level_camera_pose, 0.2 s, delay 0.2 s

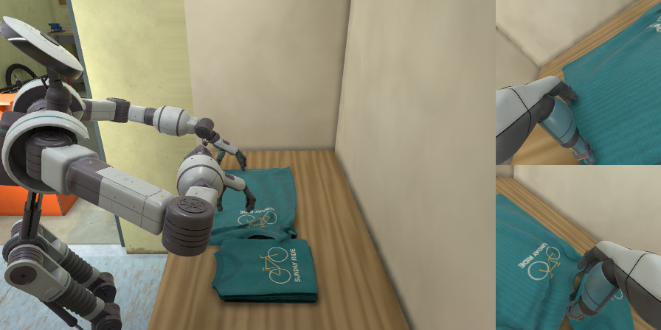R -64 838 1196, 0 100 0, 100 0 8, 86, tips 21 5 153, 30 111 155, 5 112 155. L -108 964 1725, 0 100 -1, -100 0 -7, 119, tips 21 12 152, 30 -128 154, 6 -128 155. Base. Camera 994, -1 48 88, 100 1 0
R484710549500600500600500508086t500500500i500500500m500500500 L473741681500600499400500493119t500500500i500500500m500500500 B500500500

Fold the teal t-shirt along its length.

R484710549500600500600500508087 L473744681501600500400500493119i500500501
